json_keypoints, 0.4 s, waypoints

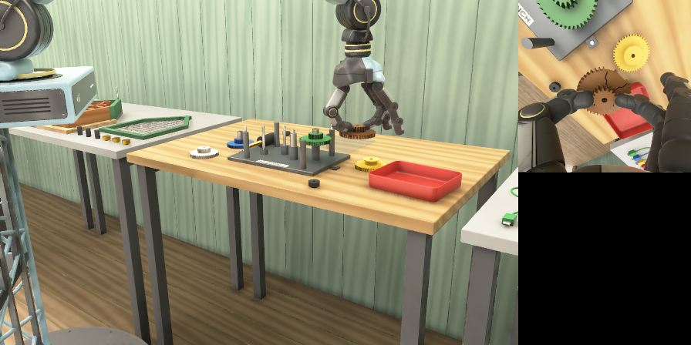R 802 5 119, 3 0 -100, 100 6 3, 29, tips 0 -27 158, 30 95 176, 0 25 159, -30 95 176. Base. Camera 354 -1092 387, 17 94 -30, 98 -19 -3
{"arm": {"points": [798.9, 4.1, 239.3, 777.9, 3.3, 118.6, 826.8, 6.0, 120.0], "thumb": [0.0, -27.5, 157.5], "index": [30.3, 94.8, 176.5], "middle": [0.0, 24.8, 159.4], "ring": [-30.3, 94.9, 176.0]}, "base": [0.0, 0.0, 0.000]}

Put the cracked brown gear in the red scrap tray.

{"arm": {"points": [858.0, -65.3, 220.4, 846.9, -58.8, 99.9, 875.9, -77.0, 101.1], "thumb": [0.0, -23.0, 155.7], "index": [30.3, 94.5, 176.6], "middle": [0.0, 18.7, 156.7], "ring": [-30.3, 94.5, 176.1]}, "base": [0.1, 0.0, 0.000]}
